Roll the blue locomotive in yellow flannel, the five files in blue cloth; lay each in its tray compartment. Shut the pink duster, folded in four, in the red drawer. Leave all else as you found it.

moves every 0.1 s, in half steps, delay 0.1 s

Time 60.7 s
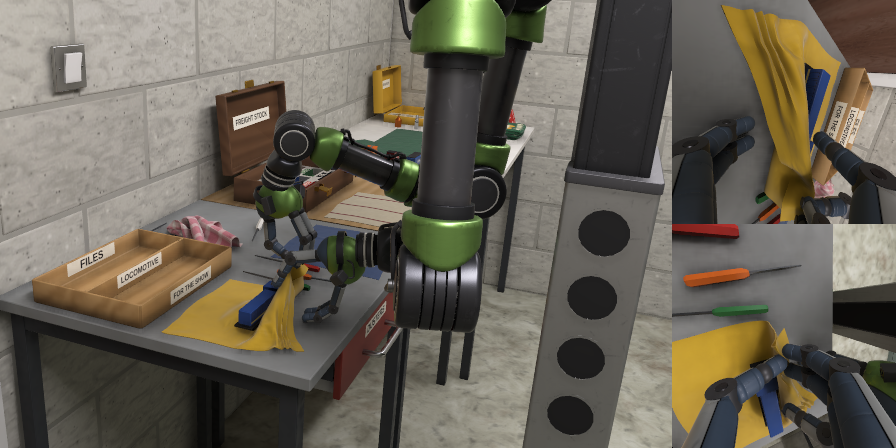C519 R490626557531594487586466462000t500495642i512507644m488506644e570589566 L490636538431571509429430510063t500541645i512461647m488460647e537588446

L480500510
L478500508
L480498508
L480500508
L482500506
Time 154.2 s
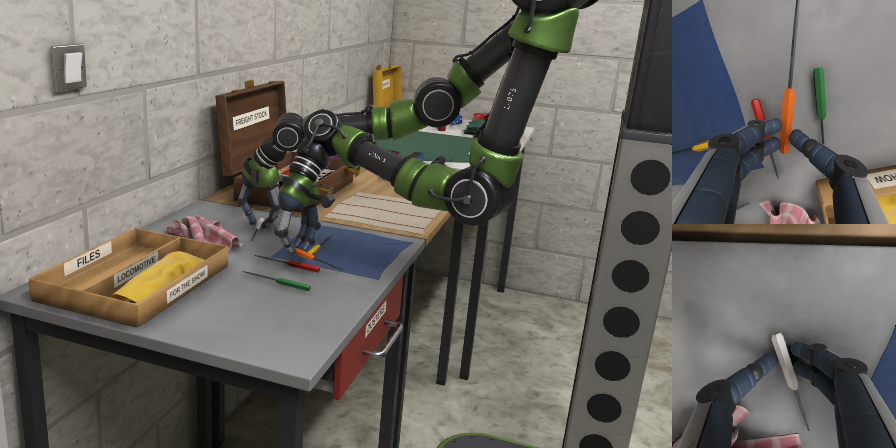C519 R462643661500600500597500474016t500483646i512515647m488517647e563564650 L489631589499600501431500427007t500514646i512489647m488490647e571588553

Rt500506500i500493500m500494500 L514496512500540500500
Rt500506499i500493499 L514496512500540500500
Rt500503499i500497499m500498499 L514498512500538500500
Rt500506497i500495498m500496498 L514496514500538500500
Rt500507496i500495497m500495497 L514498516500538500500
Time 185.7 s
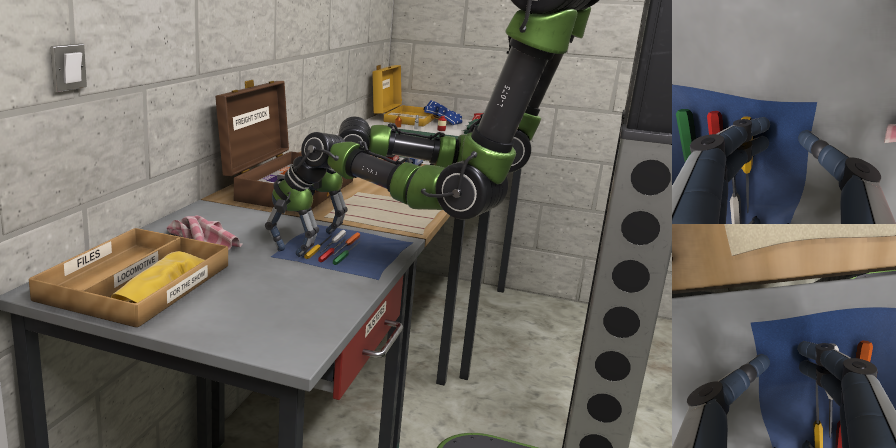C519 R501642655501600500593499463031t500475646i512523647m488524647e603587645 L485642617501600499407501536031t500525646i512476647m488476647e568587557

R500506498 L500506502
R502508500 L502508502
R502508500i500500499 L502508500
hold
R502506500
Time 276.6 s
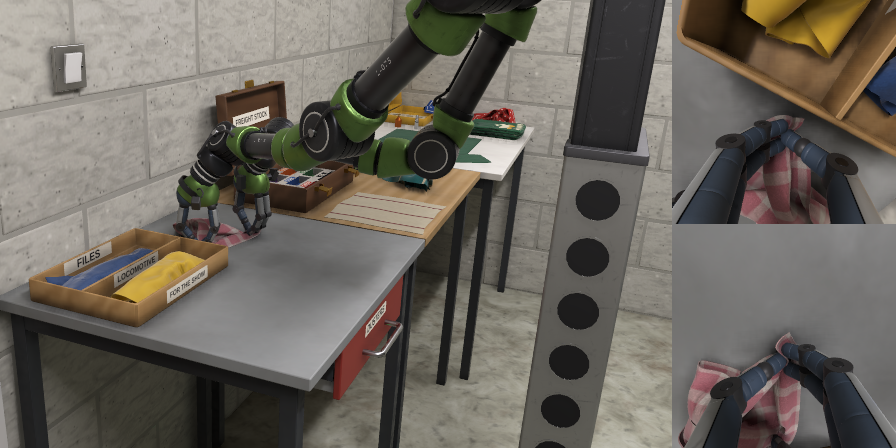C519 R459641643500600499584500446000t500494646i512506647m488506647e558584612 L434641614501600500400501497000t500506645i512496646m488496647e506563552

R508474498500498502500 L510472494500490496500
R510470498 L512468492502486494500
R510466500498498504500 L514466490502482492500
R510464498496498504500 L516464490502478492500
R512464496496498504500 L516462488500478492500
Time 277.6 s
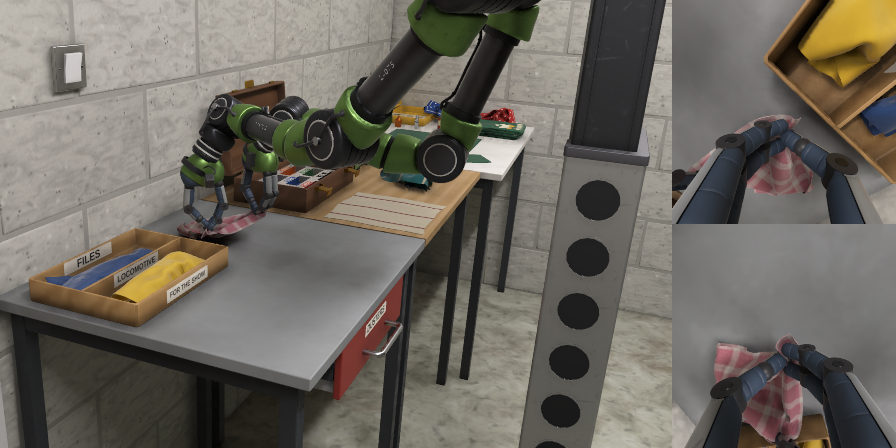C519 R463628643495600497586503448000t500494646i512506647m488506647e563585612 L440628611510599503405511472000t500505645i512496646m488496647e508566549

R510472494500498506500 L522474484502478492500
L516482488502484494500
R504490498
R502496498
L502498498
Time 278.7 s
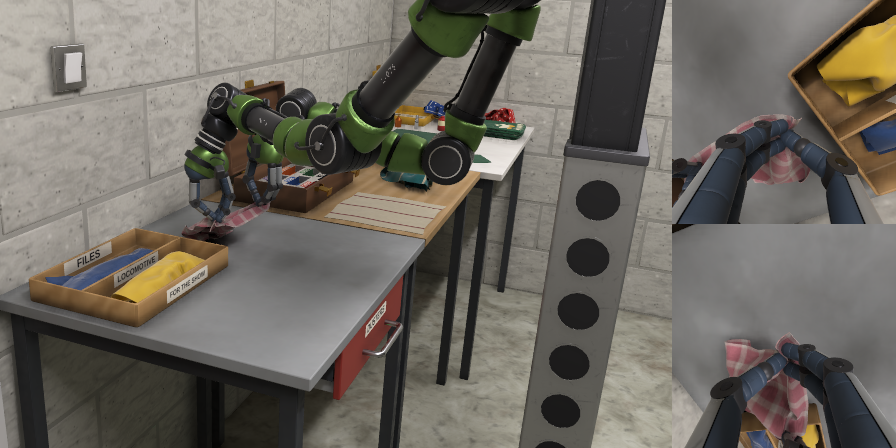C519 R464623642492600497586505449000t500494646i512506647m488506647e566586611 L444623609514599506410516459000t500505645i512496646m488496647e509567548

R500460498e496460502 L500460498e498458502
R502448498e496452502 L502448498e498450502
R502438498e494448502 L502436498e498446502
R502436498e494448502 L502436498e498446502
R502442498e494448502 L502442498e498446502
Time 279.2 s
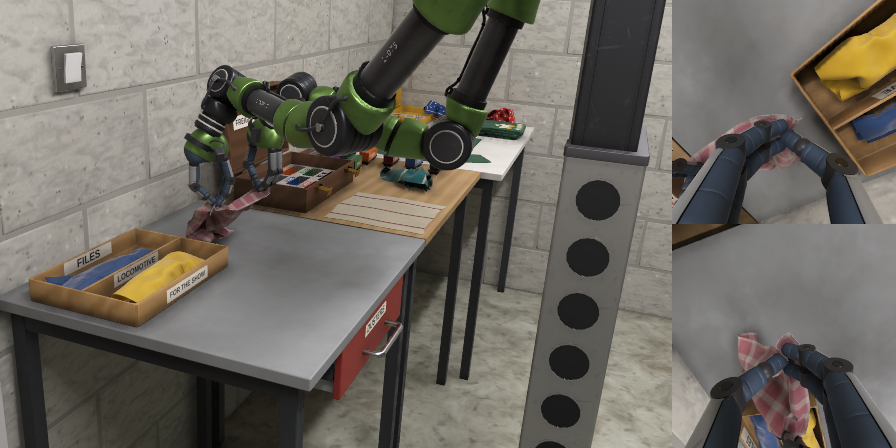C519 R464613642492600497586505449000t500494646i512506647m488506647e565578611 L444613609514599506410516459000t500505645i512496646m488496647e509559548

R502446498e496448502 L502448498e498446502
R502450500e498448502 L502452498e498446502
R502450500e496448502 L502450498e498446502
R502448498e496448502 L502448498e498446502
R500446498e496448502 L502446498e498446502
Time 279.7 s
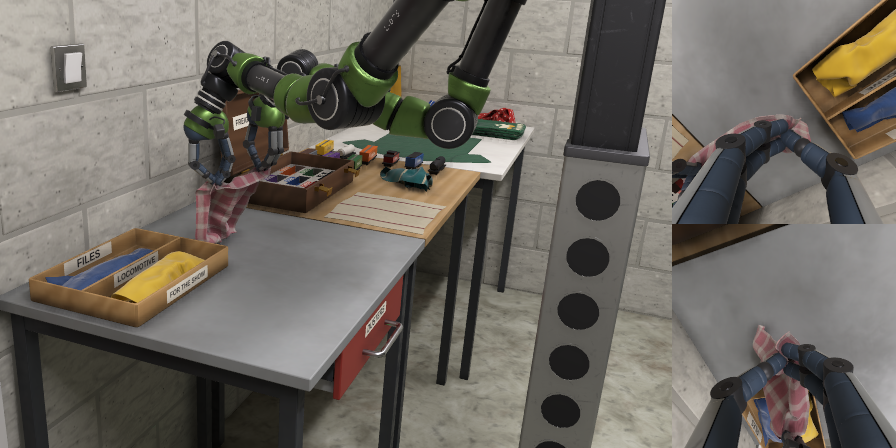C519 R464602642492600497586505449000t500494646i512506647m488506647e565567611 L444602609514599506410516459000t500505645i512496646m488496647e509548548

R500446498e496448502 L502446498e498446502
R500448498e496448502 L502448498e498446502
R502450498e498448502 L500450498e498446502
R502450498e498448502 L500448498e498446502
R502450498e498448502 L502448498e498446502
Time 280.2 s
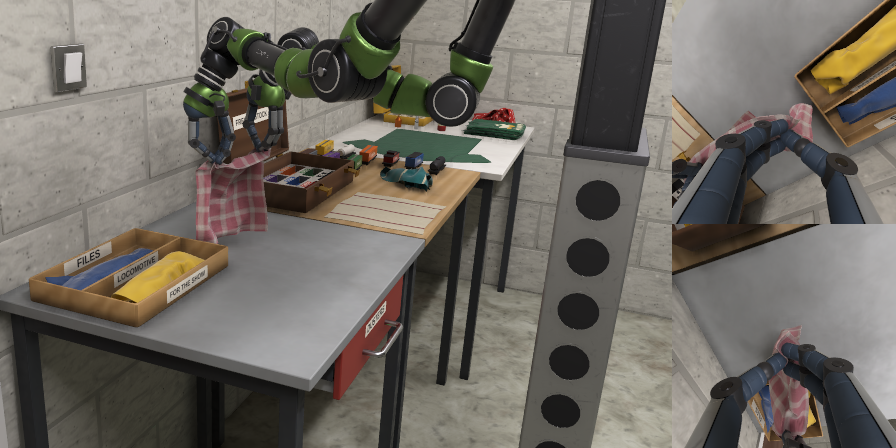C519 R464590642492600497586505449000t500494646i512506647m488506647e565556611 L444590609514599506410516459000t500505645i512496646m488496647e509537548

R502448498e496448502 L502448498e498446502
R502450498e496448502 L502450498e498446502
R502456498e498448500 L502456496e498446502
R502466498e498454500 L502466498e498452502
R502480498 L502480498
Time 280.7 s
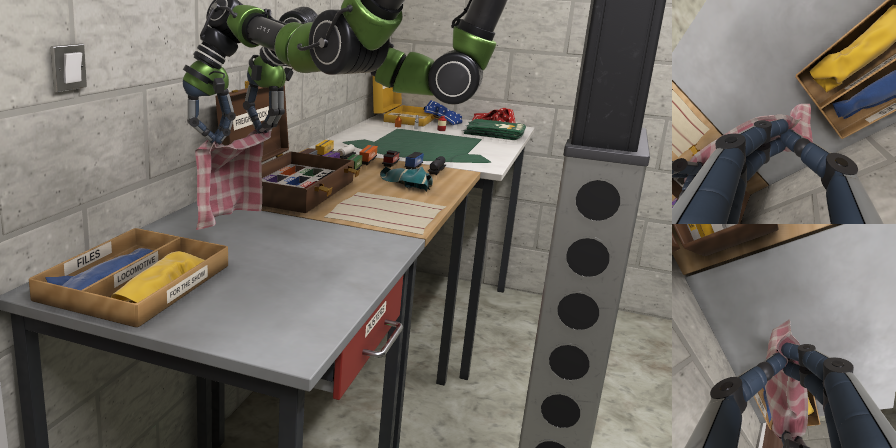C519 R464580642492600497586505449000t500494646i512506647m488506647e565545611 L444580609514599506410516459000t500505645i512496646m488496647e509525548

hold
hold
hold
hold
hold
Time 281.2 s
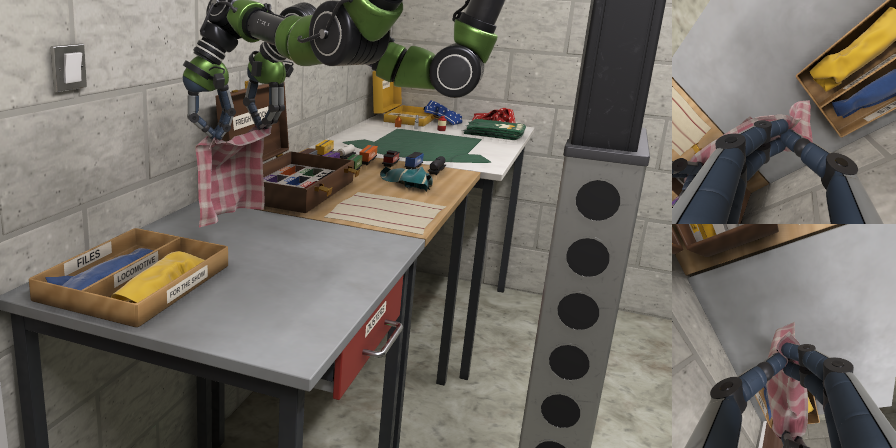C519 R464579642492600497586505449000t500494646i512506647m488506647e566541611 L444579609514599506410516459000t500505645i512496646m488496647e509522548

L502498496
hold
hold
hold
hold
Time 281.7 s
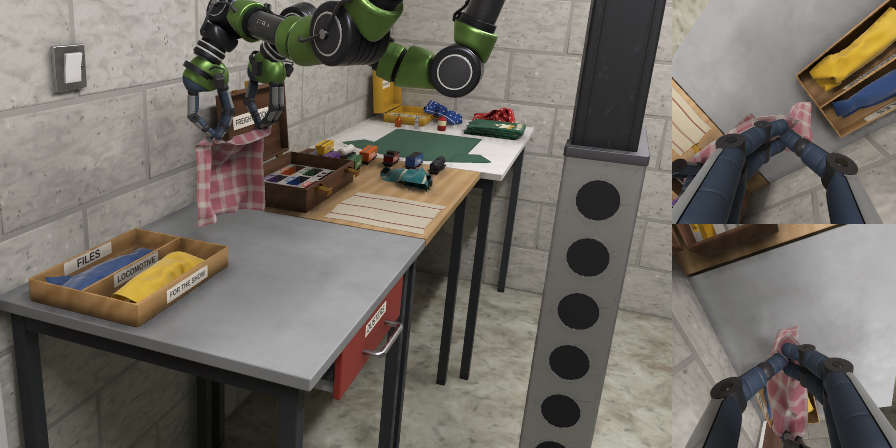C519 R464578642492600497586505449000t500494646i512506647m488506647e566541611 L444579609514599506410516459000t500505645i512496646m488496647e509522548

hold
hold
hold
hold
hold
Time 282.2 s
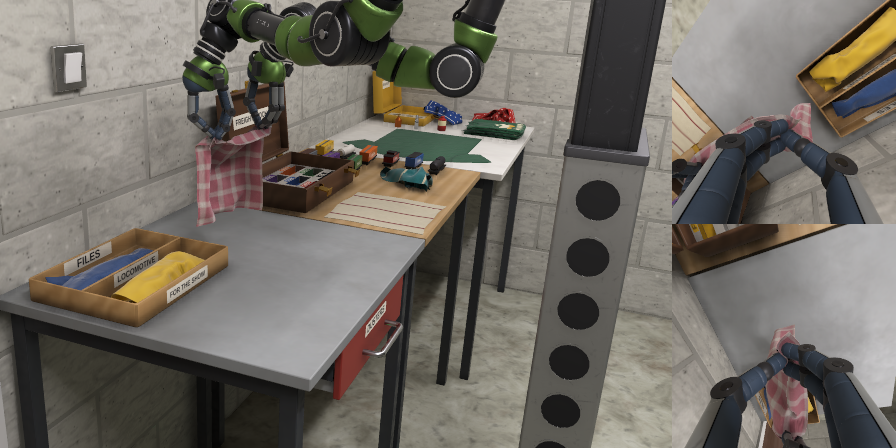C519 R464579642492600497586505449000t500494646i512506647m488506647e566541611 L444579609514599506410516459000t500505645i512496646m488496647e509522548

hold
hold
hold
hold
hold
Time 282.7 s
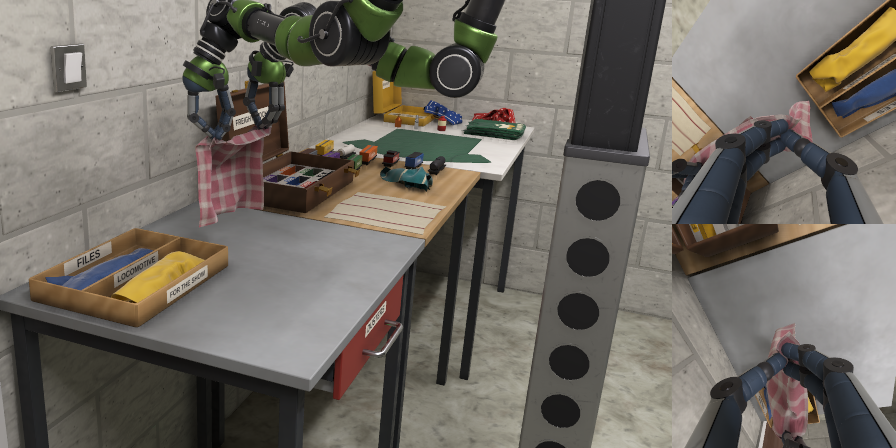C519 R464578642492600497586505449000t500494646i512506647m488506647e566541611 L444579609514599506410516459000t500505645i512496646m488496647e509522548

B497500500
B486500500
B470501500
B456502500
B450502500
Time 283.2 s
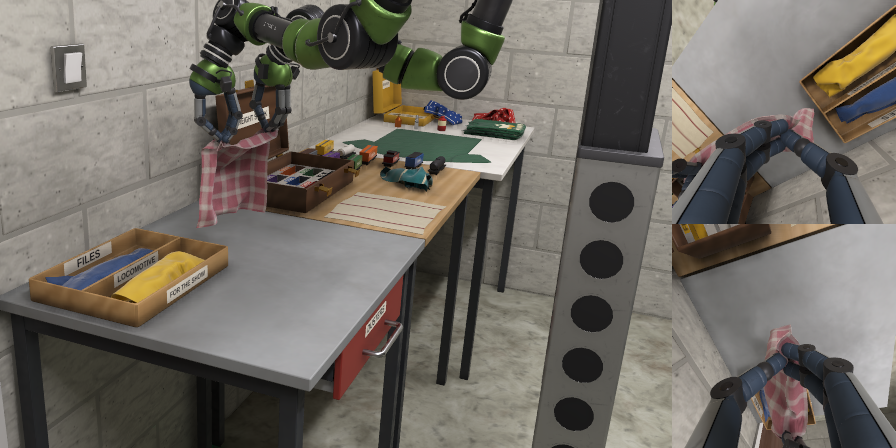C519 R470580640493600496586504449000t500494646i512506647m488506647e572541609 L450580606515599506410516459000t500505645i512496646m488496647e515522545

B450501500
B458501500
B472501500
B489501500
hold
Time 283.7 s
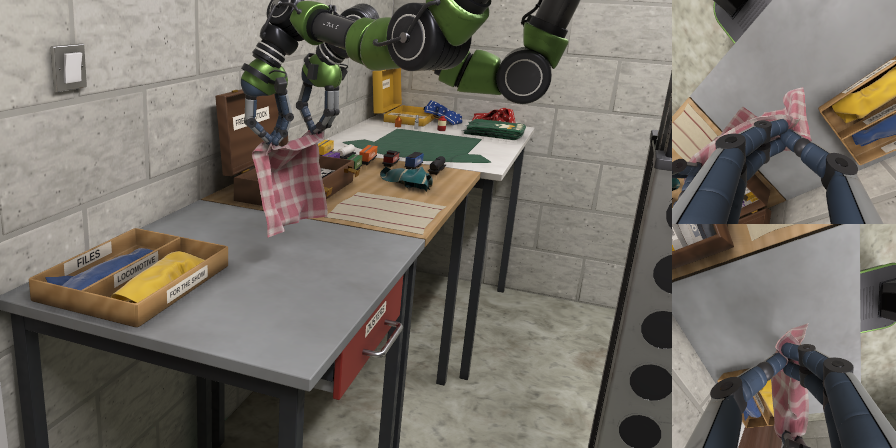C519 R495577629491600497586506449000t500494646i512506647m488506647e593541600 L474577596514599507410515459000t500505645i512496646m488496647e536522536

hold
hold
hold
hold
hold
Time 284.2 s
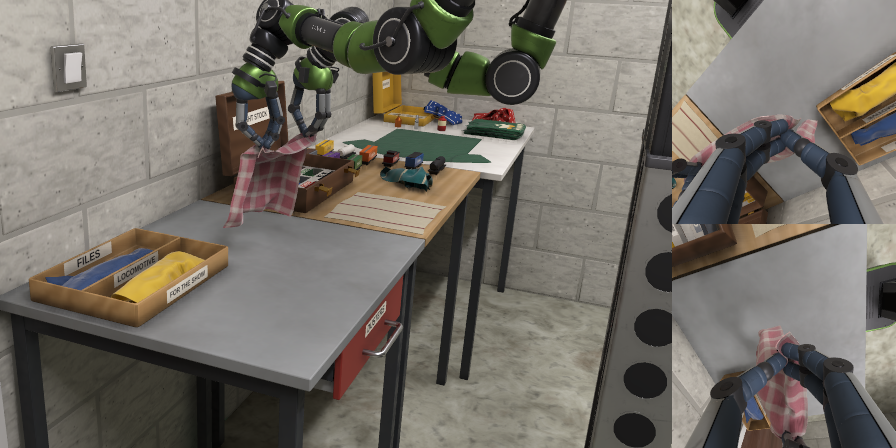C519 R491579630492600497586505449000t500494646i512506647m488506647e593541599 L470579597515599506410516459000t500505645i512496646m488496647e536522536

hold
hold
hold
hold
hold
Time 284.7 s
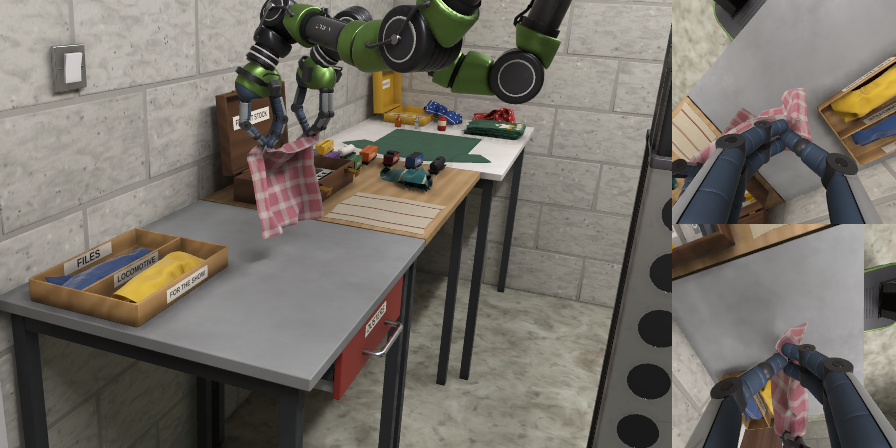C519 R491579630492600497586505449000t500494646i512506647m488506647e593541599 L471579597515599506410516459000t500505645i512496646m488496647e537522536

hold
hold
R514498484500498500500 L518498480502496500500
R522502470500496500500 L529502464502492500500
R529504460500492502500 L539506451502490498500
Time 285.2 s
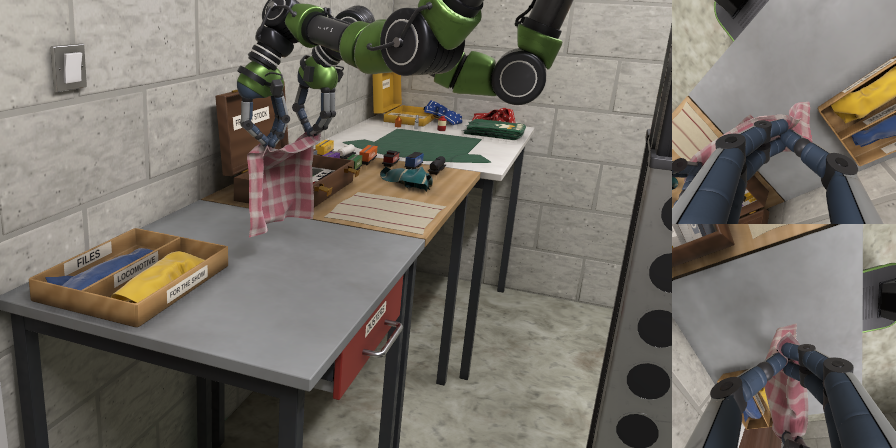C519 R493578629492600497586505450000t500494646i512506647m488506647e594541599 L473578596514599507411516458000t500505645i512496646m488496647e537523535

R533504455500492502500 L543504447502490498500
R535504455498492500500 L545504447502490498500
R535506455498492500500 L545506449500488498500
R535506457498492500500 L545506451500488498500
R531508458498492500500 L543508451500488496500
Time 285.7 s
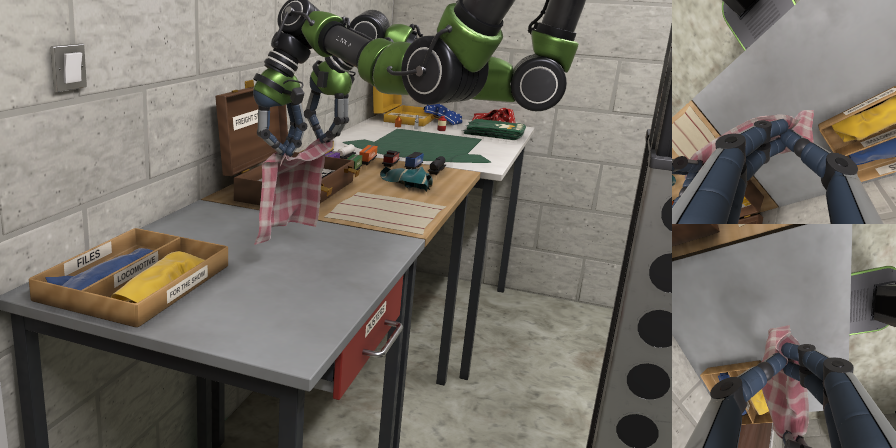C519 R500580620492600496589506455000t500494646i512506647m488506647e602543596 L482580585515598509415517451000t500505645i512496646m488496647e546532525

R531508458498492500500 L543508451500490496500
R531508458498492500500 L543510451500490498500
R531508458498490500500 L543510451500488498500
R531510460498490500500 L543510451502488498500
R531512460498490502500 L543510451502488498500
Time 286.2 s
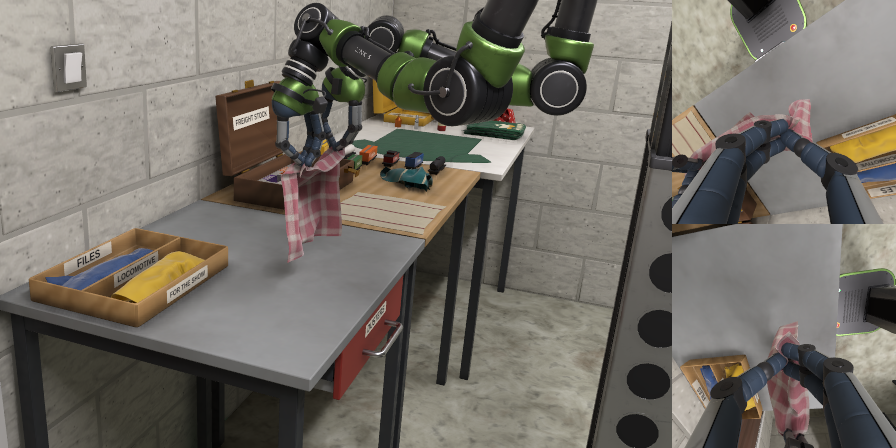C519 R507582611492599494592505461000t500494646i512506647m488506647e611545594 L491582575515598511420519443000t500505645i512496646m488496647e554538516

R531512460498492502500 L541512451500490500500
R529514460498492502500 L541514453500490500500
R529514460498490500500 L541514453500490498500
R529516460498490500500 L541516453500488498500
R527516460498490500500 L541518453500488498500
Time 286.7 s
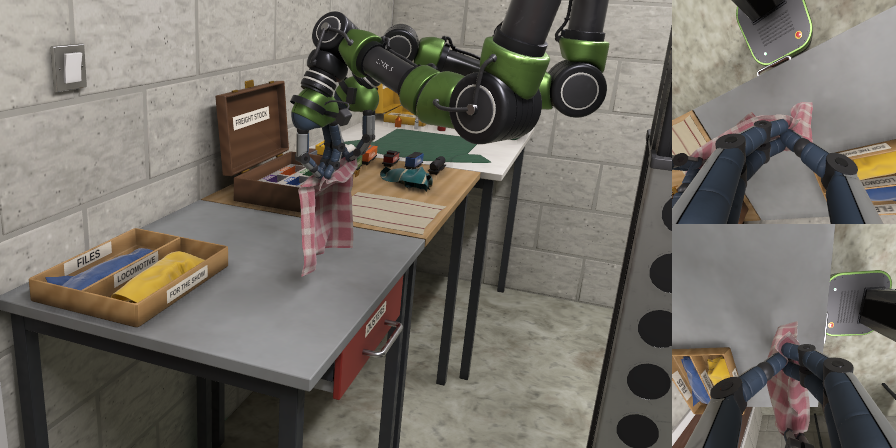C519 R513585602492599492594505467000t500494646i512506647m488506646e619545592 L501585565515598513425520437000t500505645i512496646m488496647e562542506

R529518460498490500500 L541518453500488498500
R527518462498490502500 L541518455500488500500
R527520462498490502500 L541520455500488500500
R525520464498490500500 L539520457500490500500
R520514474 L528514472
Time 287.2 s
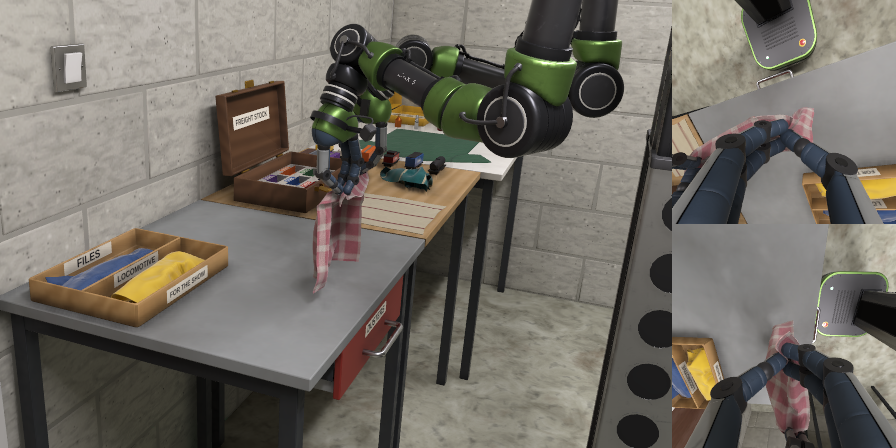C519 R519589594492599490597506474000t500494646i512506647m488506646e626544592 L509589555514598515431520431000t500505645i512496646m488496647e571544497

L514506486
hold
hold
hold
hold
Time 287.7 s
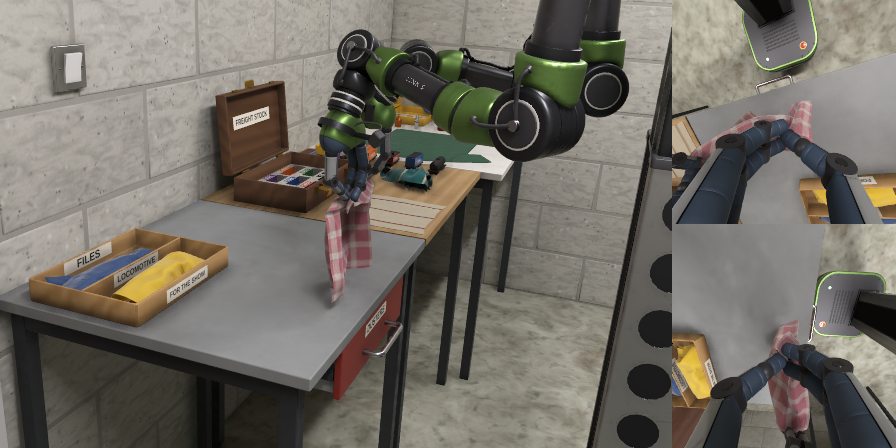C519 R521591591492599489597505477000t500494646i512506647m488506646e628544592 L512591552514598515432521429000t500505645i512496646m488496647e574545494

hold
hold
hold
hold
hold
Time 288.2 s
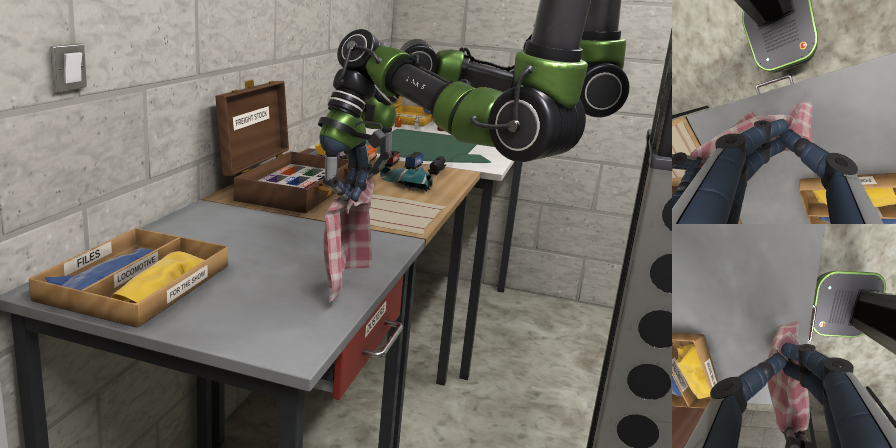C519 R521591591492599489597505476000t500494646i512506647m488506646e628544592 L512591552514598515432521429000t500505645i512496646m488496647e574545494

hold
hold
hold
hold
hold
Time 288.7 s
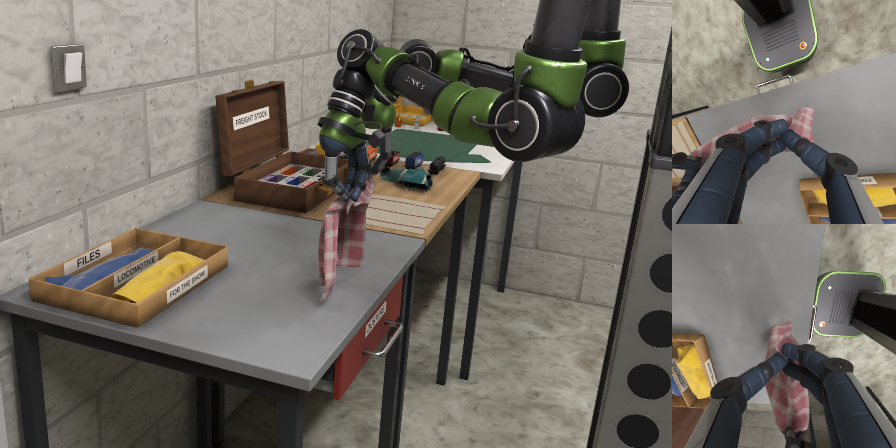C519 R521591591492599489597505476000t500494646i512506647m488506646e628544592 L512591552514598515432521429000t500505645i512496646m488496647e574545494

hold
hold
hold
hold
hold
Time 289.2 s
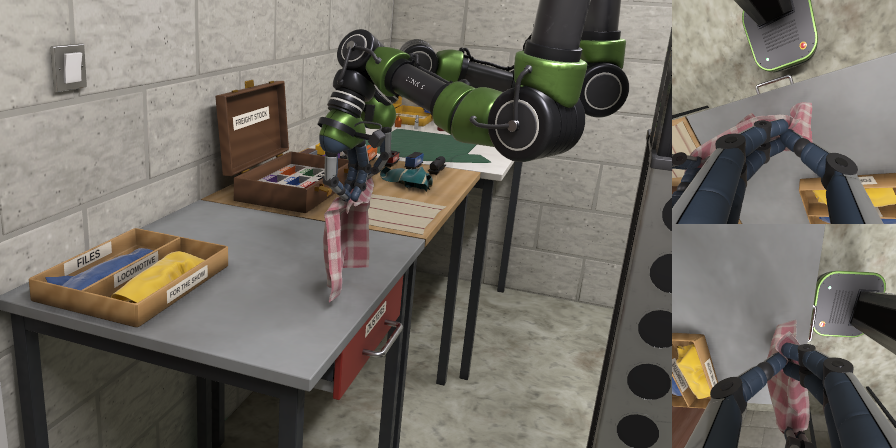C519 R521591591492599489597505476000t500494646i512506647m488506646e628544592 L512591552514598515432521429000t500505645i512496646m488496647e574545494

hold
hold
hold
hold
hold
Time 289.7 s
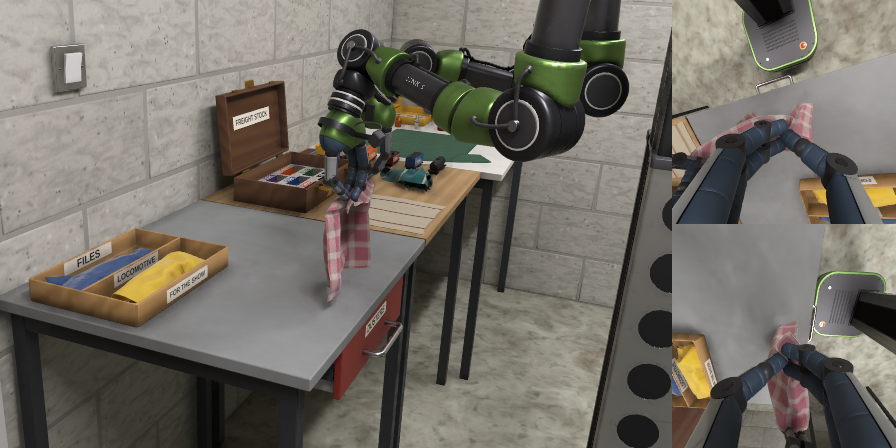C519 R521591591492599489597505476000t500494646i512506647m488506646e628544592 L512591552514598515432521429000t500505645i512496646m488496647e574545494

hold
hold
hold
R494506502500500502500 L496506502500498500500
R488514504 L488514504
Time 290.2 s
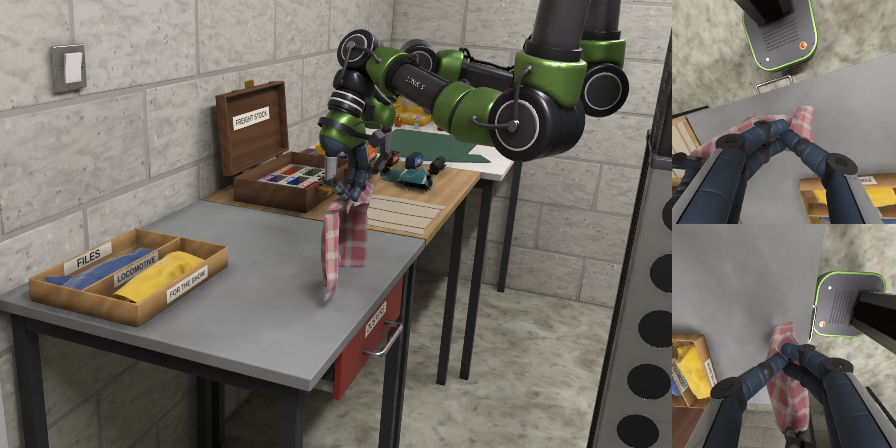C519 R521591591492599489597505476000t500494646i512506647m488506646e628544592 L512591552514598515432521429000t500505645i512496646m488496647e574545494

R482518506 L482520506500496500500
R480520508 L480522506
R478520510 L480520508
R478520510 L478520510502498500500
R476520510 L476520510
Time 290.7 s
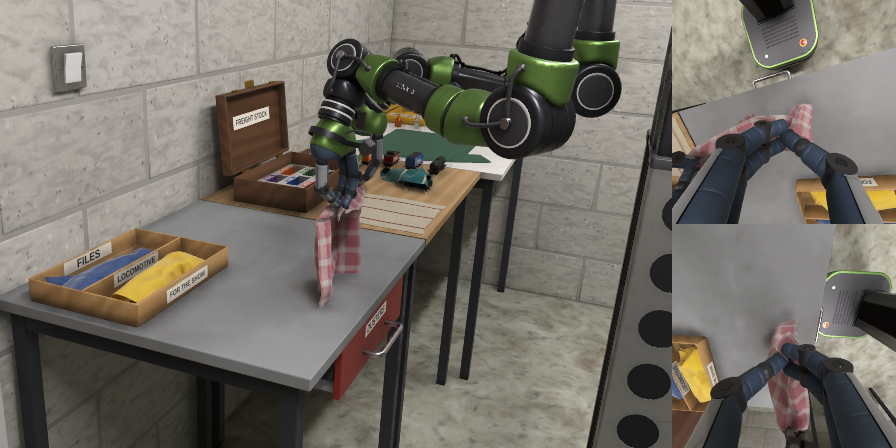C519 R516595593492599489597506476000t500494646i512506647m488506646e625545592 L507595554514598515434521428000t500505645i512496646m488496647e571544496

R474520510 L474520510500496500500
R472520510 L470520510
R468518512 L466520513500496502500
R466520513500502500500 L464520513500496502500
R464520515 L464520513
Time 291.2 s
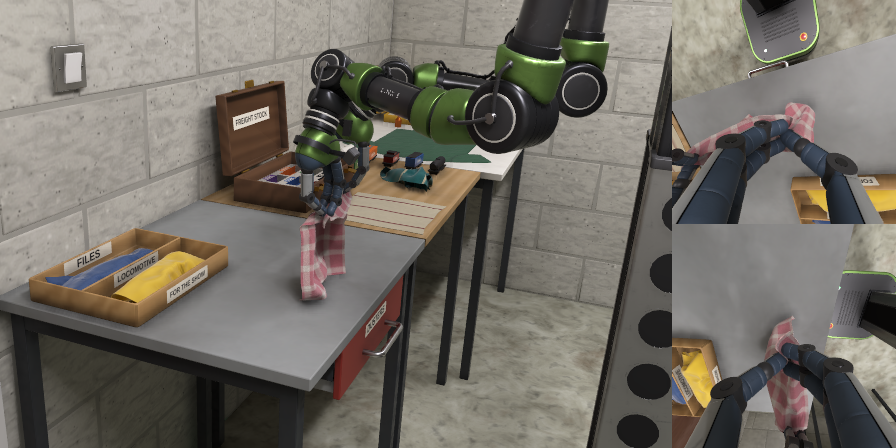C519 R510600596492599489597505476000t500494646i512506647m488506646e619545592 L501600557514598516435521427000t500505645i512496646m488496647e567544500

R464520515500502498500 L464520513500496500500
R464518515 L464520513
R466520513 L464520513500496500500
R466520513 L464520513
R468520512500502500500 L466518513500496502500
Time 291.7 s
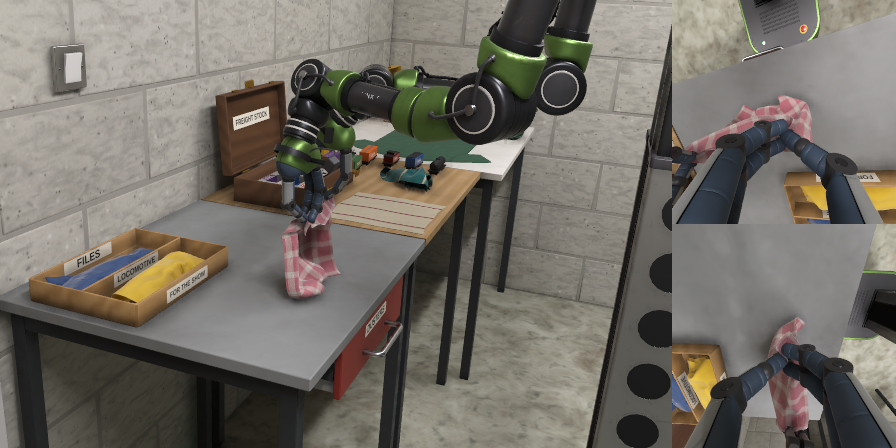C519 R502605599493599489597504475000t500494646i512506647m488506646e610544593 L492605560514598516437521425000t500505645i512496646m488496647e560542505

R470518512 L468518512
R470518512 L468518512
R470518510500502498500 L470520512500498500500
R470518510 L470518510500496500500
R470518510 L470518510
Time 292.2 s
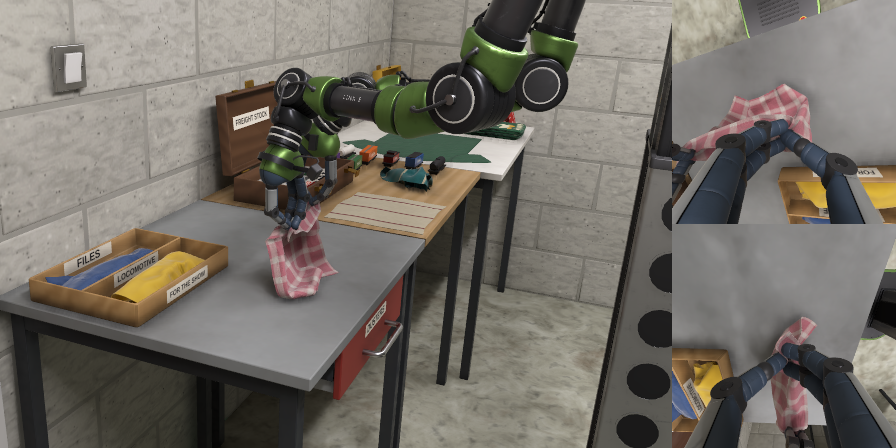C519 R494609602494599489597503474000t500494646i512506647m488506646e601543594 L485609563513598516439521424000t500505645i512496646m488496647e554539510

R472520512 L470520510
R470518512 L470520512502498500500
R472520512500502500500 L470520510
R474516510 L472516510500498502500
R482512506 L482510506500498502500
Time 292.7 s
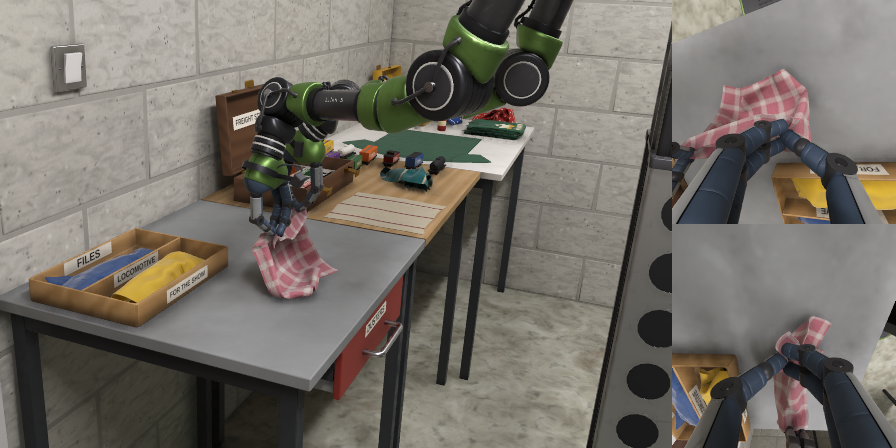C519 R487614604494599489596503473000t500494646i512506647m488506646e593541595 L478614565513598517440521423000t500505645i512496646m488496647e547536515

R492504502500500500500
hold
hold
hold
hold
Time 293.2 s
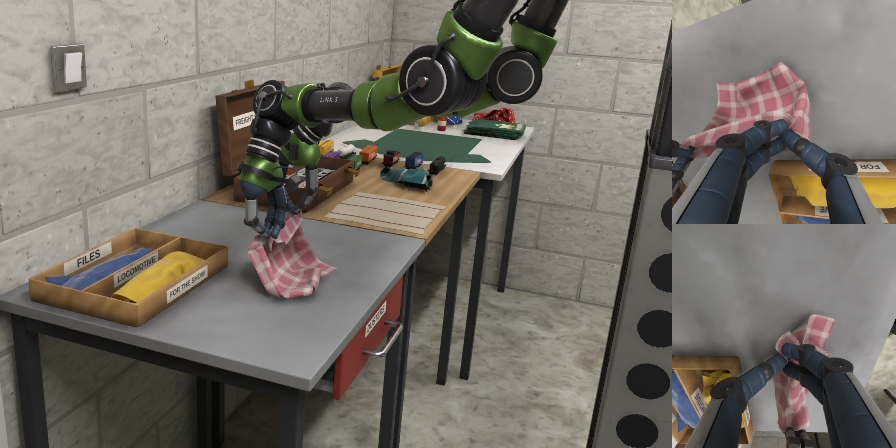C519 R486615605494599489596503473000t500494646i512506647m488506646e590541596 L476615566512598517441521422000t500505645i512496646m488496647e544535517

hold
L500498500
hold
Re498512500 Le498512502
R502496498e500522500 Le500522500
Re502532500 Le502534498
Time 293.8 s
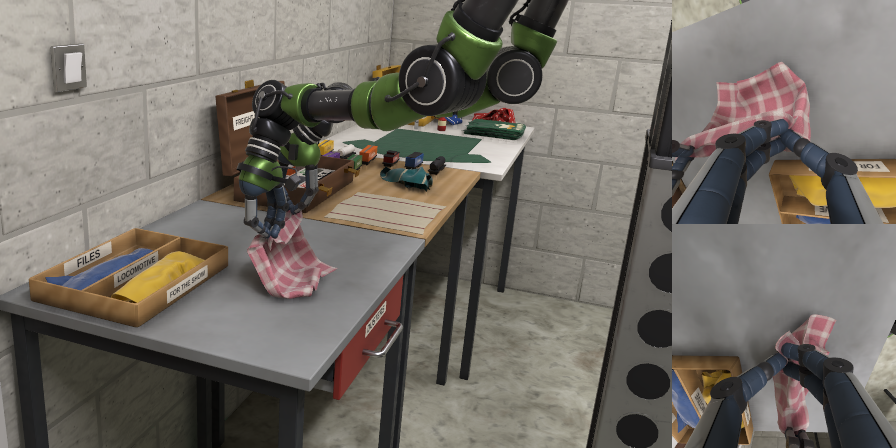C519 R485615605494599489596503473000t500494646i512506647m488506646e590541596 L476615566512598517441521422000t500505645i512496646m488496647e544535517

Re502536500 Le502538498
Re502542500 L502496500e502542498
Re502546500 Le502546498
Re500548500 Le502550498
Re500550500 L502498498e500550500
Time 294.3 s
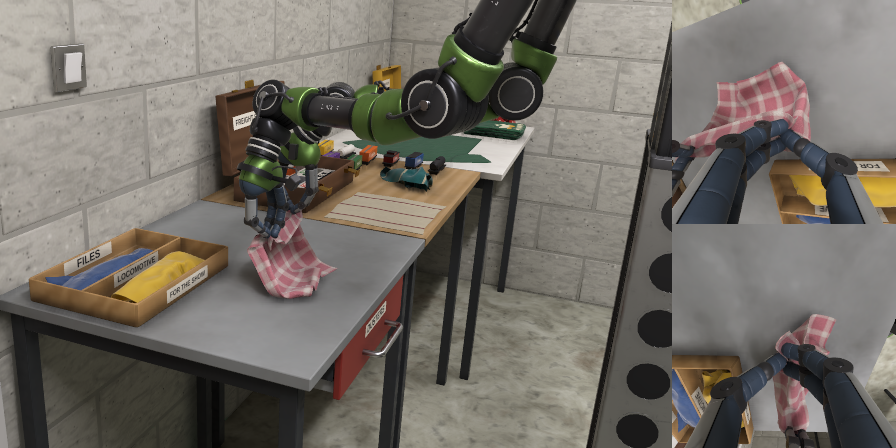C519 R485615605494599489596503473000t500494646i512506647m488506646e591549596 L476615566512598517441521422000t500505645i512496646m488496647e546544516

Re498550500 Le498550500
Re496550500 Le498550502
R502498500e494550502 Le496550502
Re494550502 Le496548504
Re492546502 Le494546504
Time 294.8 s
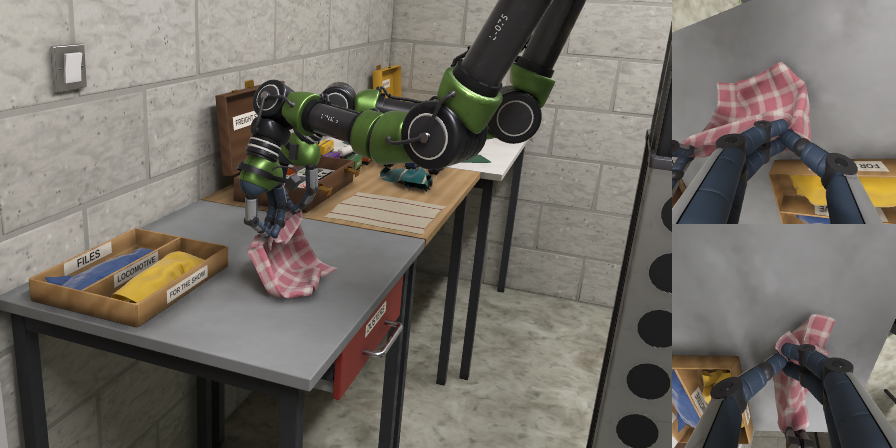C519 R486615605494599489596503473000t500494646i512506647m488506646e592561596 L476615566512598517441521422000t500505645i512496646m488496647e546555515

Re492540502 L502500500e494540504
Re492534502 Le494532504
R502500498e492526502 Le494524504
Re492518502
hold
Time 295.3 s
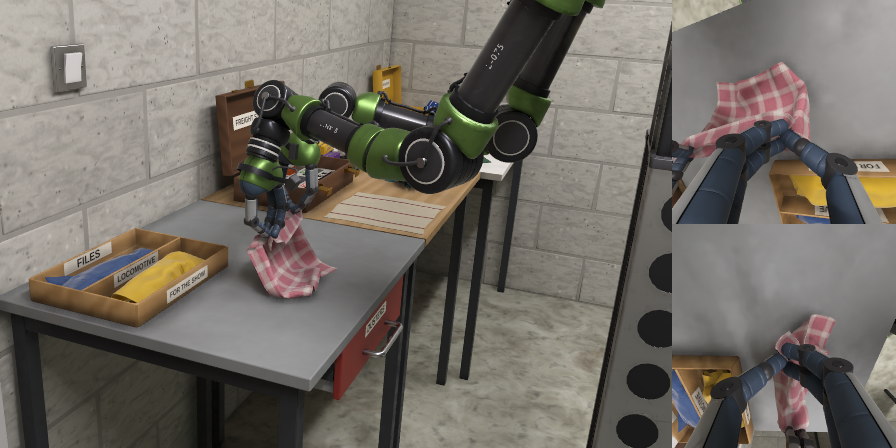C519 R486615605494599489596503473000t500494646i512506647m488506646e591569596 L476615566512598517441521422000t500505645i512496646m488496647e546564515

hold
hold
R502502506500502498500 L502502506
R502506514500504498500 L500504512498502498500
R500506518500506498500 L500506518
R500508520500506500500 L500506518
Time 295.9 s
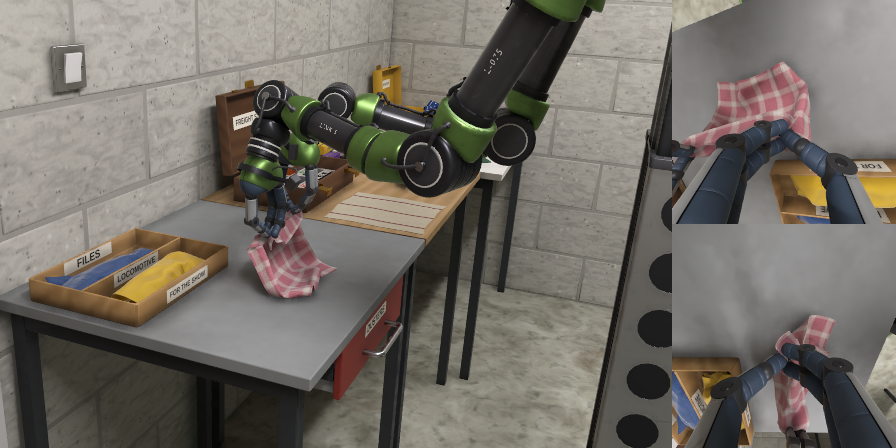C519 R486615606495599489596502472000t500494646i512506647m488506646e591571596 L476615567513598517441521422000t500505645i512496646m488496647e546565516

R500506520500508500500 L500506520
R500506520500508500500 L500506520
R500506520500508500500 L500508520
R500508520500506500500 L500506520
R500508520500506500500 L500506520
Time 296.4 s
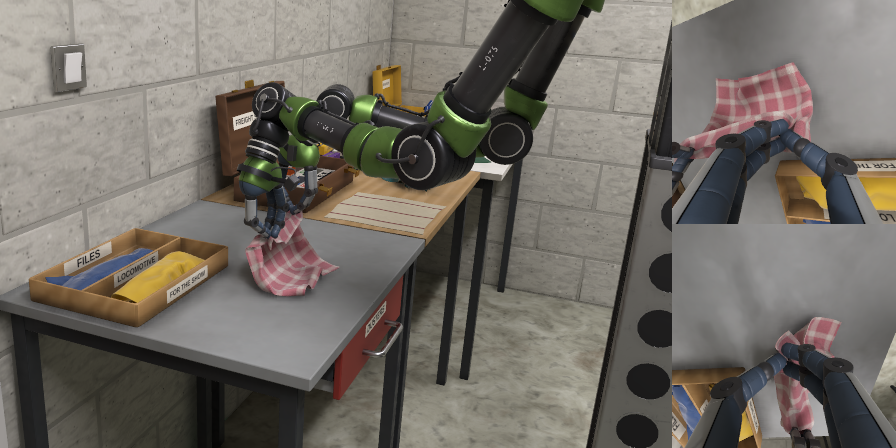C519 R485617611495599489594501467000t500494646i512506647m488506646e590570597 L475617571513598516440521423000t500505645i512496646m488496647e544563519

R500508520500506502500 L500506520
R500508520500506502500 L500508518
R500508520500506500500 L500508520
R500508520500506500500 L498508520
R498508520502506500500 L498508522
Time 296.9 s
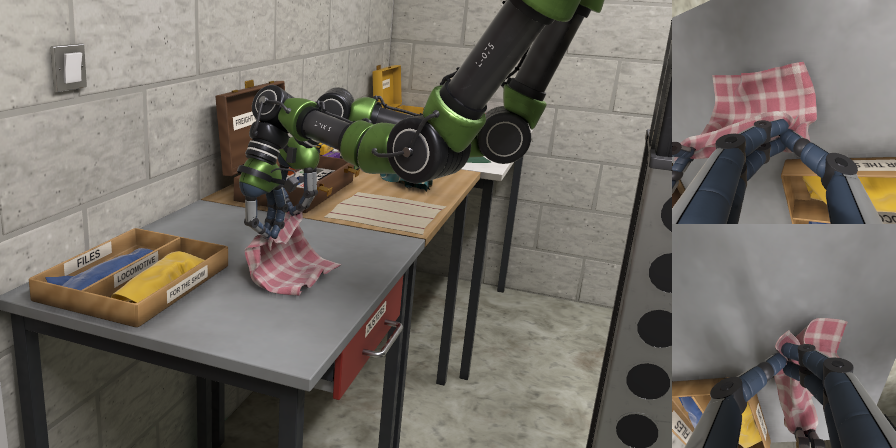C519 R485619615494599489593501463000t500494646i512506647m488506646e589570598 L475619576513598516440521423000t500505645i512496646m488496647e542561522

R498510520502506500500 L498510520
R498510520500506500500 L500510520
R500508522500506500500 L498508520
R500508522500506500500 L498510522
R498510522 L498510522
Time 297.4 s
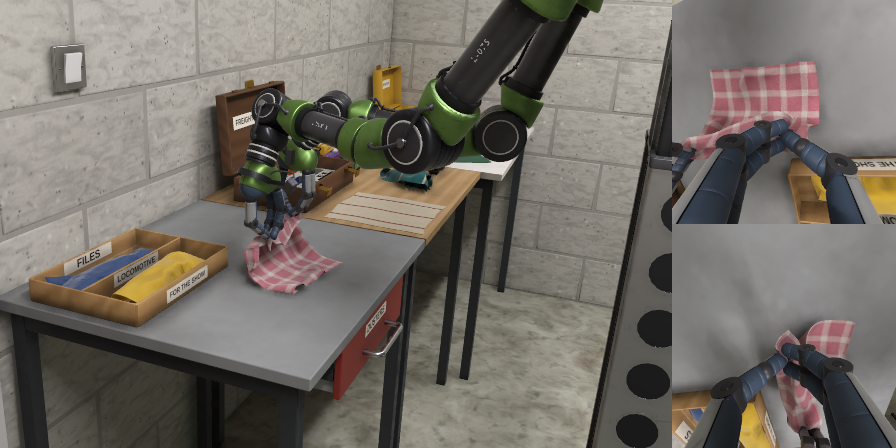C519 R484621620494599489591501458000t500494646i512506647m488506646e588570599 L474621581513598516440521423000t500505645i512496646m488496647e540559526

R498510520500504500500 L498510522
R498506514 L500506514
hold
hold
hold
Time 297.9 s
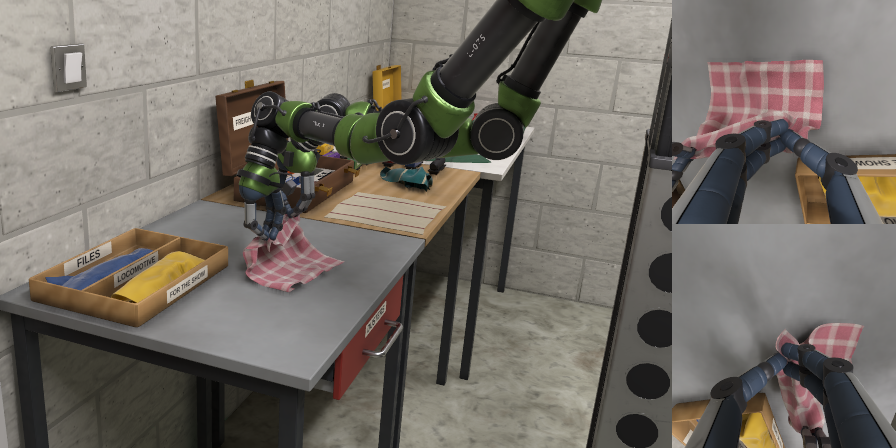C519 R483623624494599489590501456000t500494645i512506647m488506646e587569600 L473623585513598516440521423000t500505645i512496646m488496647e538556529

hold
hold
hold
L500500498
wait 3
R504500504502504502500 L502500504502498502500
R506504510502506502500 L504500508
R506506514500506502500 L506502512502498502500
